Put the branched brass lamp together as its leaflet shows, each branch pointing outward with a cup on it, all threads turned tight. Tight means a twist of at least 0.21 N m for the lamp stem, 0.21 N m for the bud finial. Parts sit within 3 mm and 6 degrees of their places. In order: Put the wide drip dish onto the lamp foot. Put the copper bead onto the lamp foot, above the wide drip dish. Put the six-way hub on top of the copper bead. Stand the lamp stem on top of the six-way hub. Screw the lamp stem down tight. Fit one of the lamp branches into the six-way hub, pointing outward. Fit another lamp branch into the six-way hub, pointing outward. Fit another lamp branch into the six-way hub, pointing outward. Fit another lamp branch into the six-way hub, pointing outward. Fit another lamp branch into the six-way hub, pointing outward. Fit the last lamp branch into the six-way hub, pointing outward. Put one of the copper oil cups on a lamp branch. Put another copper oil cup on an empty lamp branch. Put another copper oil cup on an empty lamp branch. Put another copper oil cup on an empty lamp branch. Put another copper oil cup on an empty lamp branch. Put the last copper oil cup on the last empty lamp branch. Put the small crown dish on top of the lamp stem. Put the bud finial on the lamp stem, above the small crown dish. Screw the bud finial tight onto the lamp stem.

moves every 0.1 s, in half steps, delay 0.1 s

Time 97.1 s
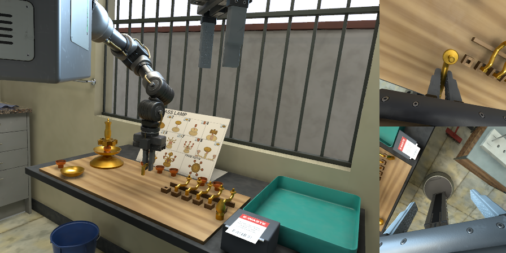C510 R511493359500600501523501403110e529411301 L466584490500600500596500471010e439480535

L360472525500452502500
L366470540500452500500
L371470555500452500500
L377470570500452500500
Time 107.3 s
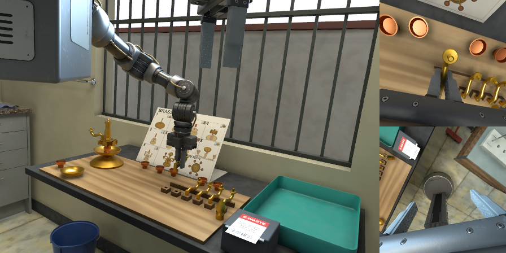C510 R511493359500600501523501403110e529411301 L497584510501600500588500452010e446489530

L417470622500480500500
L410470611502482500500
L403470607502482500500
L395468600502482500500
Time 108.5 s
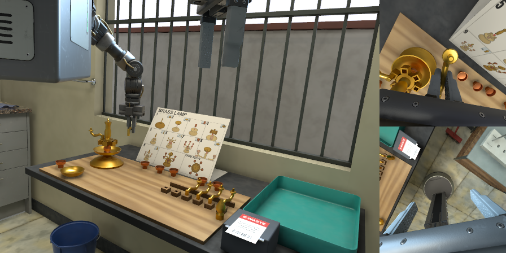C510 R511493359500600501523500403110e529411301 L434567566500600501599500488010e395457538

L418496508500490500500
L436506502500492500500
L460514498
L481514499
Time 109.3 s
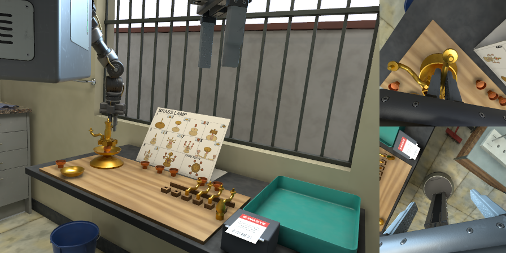C510 R511493359500600501523500403110e529411301 L413568569500600502600500497010e388450535

hold
hold
L504500499
hold
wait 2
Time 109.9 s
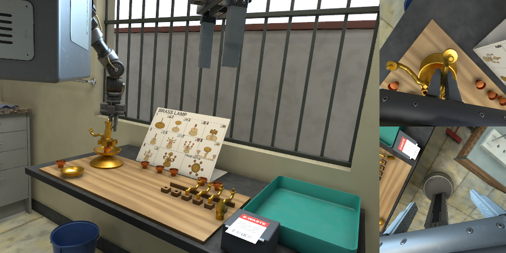C510 R511493359500600501523500403110e529411301 L414568569500600502600500497010e388451535

L499514502501500504500
L497530503500500506500
L497538503
L499536502
L500528500
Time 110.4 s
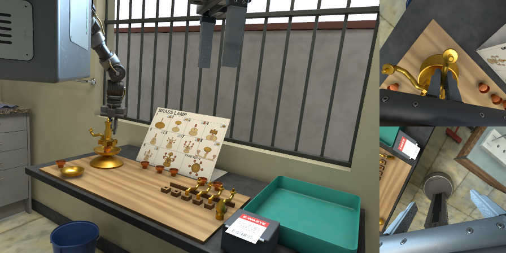C510 R511493359500600501523500403110e529411301 L414573569498600501600502497010e391455537

L500518498
L500508498
hold
L500500500
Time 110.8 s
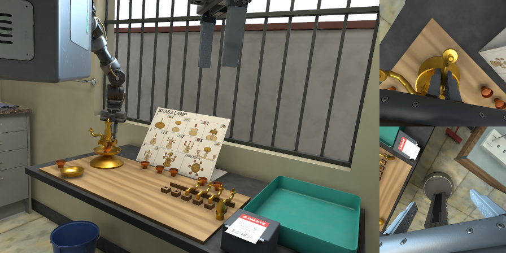C510 R511493359500600501523500403110e529411301 L414577569498600501600502497010e393457537

hold
hold
L500500500500500500516
hold
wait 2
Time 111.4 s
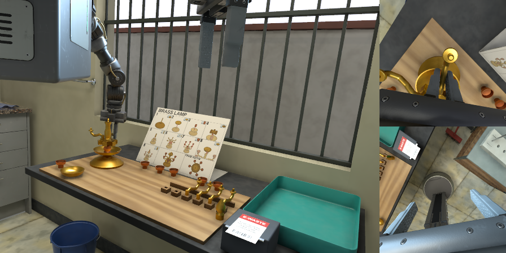C510 R511493359500600501523500403110e529411301 L414577569498600501600502497020e393457537

hold
hold
L500488498
L500468498
L502446500
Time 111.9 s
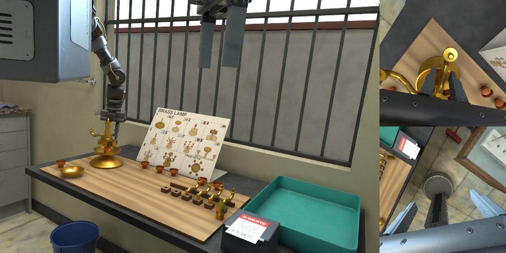C510 R511493359500600501523500403110e529411301 L414576569498600501600502497026e393457537

L502430500
L515436492500502500500
L537458484500504500500
L567486473500506500500
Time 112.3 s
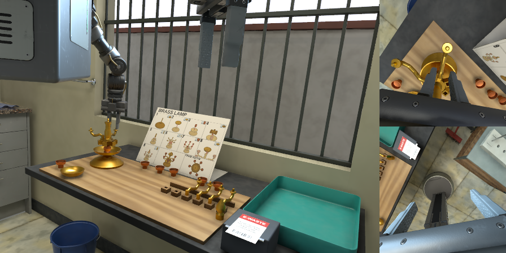C510 R511493359500600501523500403110e529411301 L415564568498600502600502496026e388450535

L593504460500510500500
L610516446498512500500
L617520433498514500500
L616522428500516500500
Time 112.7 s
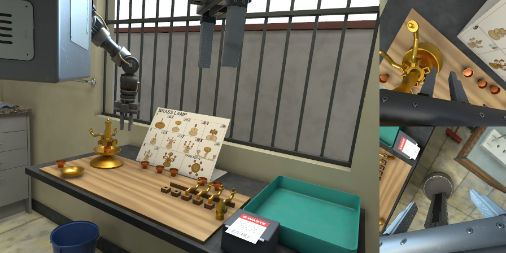C510 R511493359500600500523500403110e529411301 L434565559498600501599502489026e393453537

L612522422500516498500
L613524418500516498500
L609524417500516500500e580560505
L609524415498516500500e589556500
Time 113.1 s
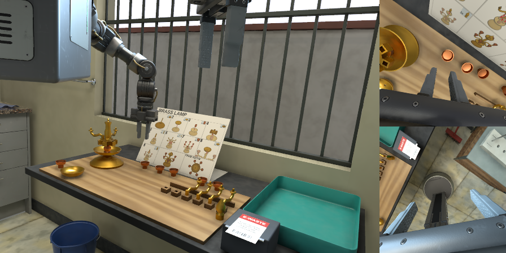C510 R511493359500600501523500403110e529411301 L457569544499600502598501478026e405465539

L606522414498516500500e594552495
L605524408500516498500
L600522407500516498500
L599522403500516498500
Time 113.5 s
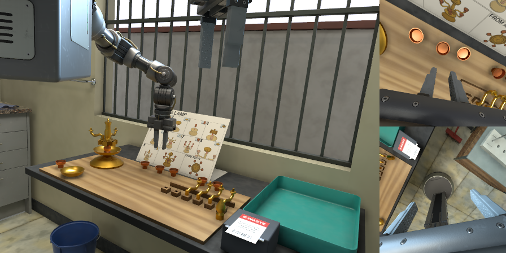C510 R511493359500600500523500403110e529411301 L478574526499600501594501467026e423476538

L597522401500516500500
L592524399500516500500e610542460
L586522400498516500500e611526456
L576522407500514500500e597522453
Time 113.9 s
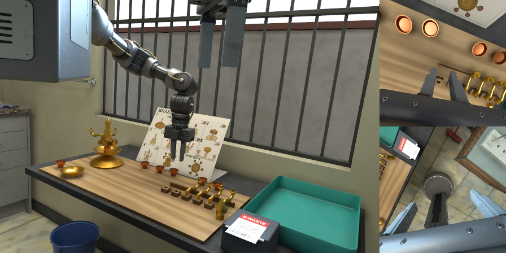C510 R511493359500600500523500403110e529411301 L497579506499600501590501457026e445486531

L566522411500514498500e589518451
L549524424500512498500e574510457
L536522439500510498500
L524524457500506500500
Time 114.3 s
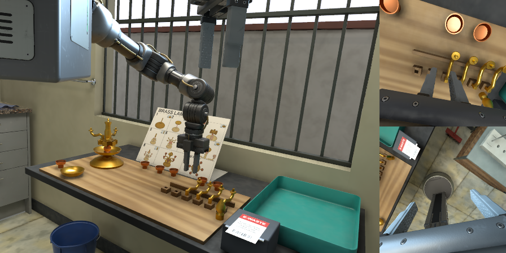C510 R511493359500600501523500403110e529411301 L509583489500600500586500449026e463490522

L513524476
L506518490
L501508498
hold
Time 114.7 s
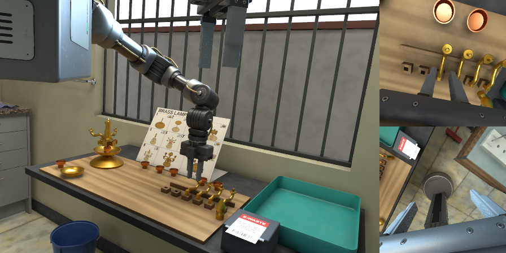C510 R511493359500600501523500403110e529411301 L512587484500600500585501447026e468493517

hold
hold
hold
L498528500498502500500
L496556501
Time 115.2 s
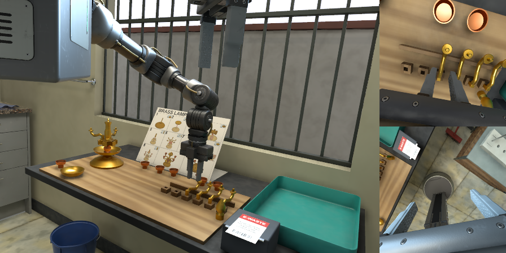C510 R511493359500600501523500403110e529411301 L512587484500600500585500447026e468493517

L494566501
L500552500500500498500
L500536500
L500522500
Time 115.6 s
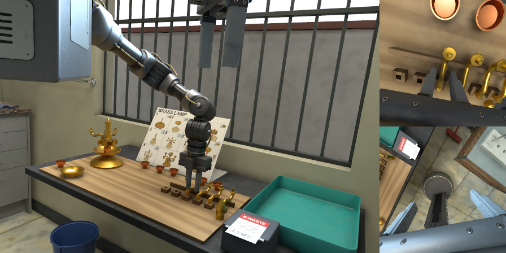C510 R511493359500600501523500403110e529411301 L511599485499600499584500446026e468499514

L500510500
hold
hold
hold
hold
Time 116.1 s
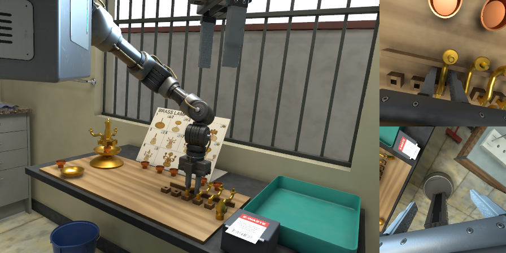C510 R511493359500600501523500403110e529411301 L511602485500600499585500447026e468500513

L500500500502500500474
hold
L500500498500500500500
hold
hold
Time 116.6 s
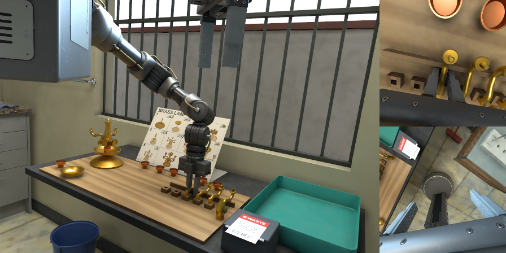C510 R511493359500600501523500403110e529411301 L511602485500600500585500447011e468500513

hold
L500490500
L500474500
L500456500
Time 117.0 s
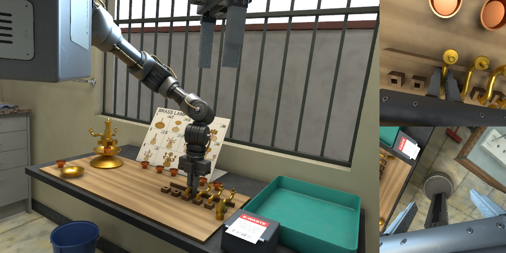C510 R511493359500600501523500403110e529411301 L511600484500600500585500447010e468500514

L500442500
L486442501500494500500
L462450503500484500500
L425462513500468502500
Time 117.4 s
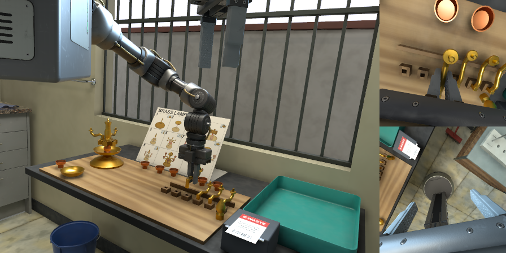C510 R511493359500600501523500403110e529411301 L510590485501600500586499449010e466495517

L392466523500448500500
L371470535500432500500e396472561
L360472541498420500500
L359472548498412500500
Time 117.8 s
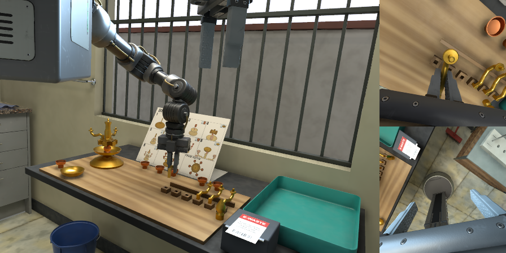C510 R511493359500600501523501403110e529411301 L488583490501600501599499485010e451491528

L362472551498410500500
L364472557500410502500
L367472560500412502500
L366472565500410502500
